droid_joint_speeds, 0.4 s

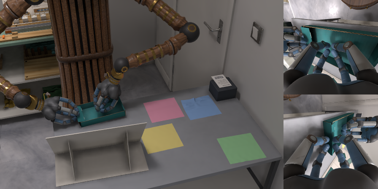R joints 87 58 -121 110 107 -50 -35, 477 -146 39, 3 85 -53, 71 35 60, 21, tips 0 -20 179, 20 1 179, 1 20 179, -20 0 179. L joints 49 66 -117 123 59 -55 38, 469 -9 43, 2 -47 -88, -73 60 -33, 13, tips 0 16 179, 16 0 179, 0 -16 179, -16 0 179. Torso joints 348. Base. Camera 1927 -186 1296, -75 21 -62, 28 96 -1

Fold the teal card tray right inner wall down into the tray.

[0.00, 0.00, 0.00, 0.00, 0.00, 0.00, 0.00, 0.97, 0.000, 0.004, 0.000, 0.000, 0.000, 0.000, -0.003, 0.000, -0.001, 0.000, 0.000, 0.000, -0.02, -0.10, -0.08, -0.15, -0.07, 0.07, -0.06, 0.93, 0.000, 0.000, 0.000, 0.000, 0.000, 0.000, 0.000, 0.000, 0.000, 0.000, 0.000, 0.000, 0.000, 0.000, 0.000, 0.000]
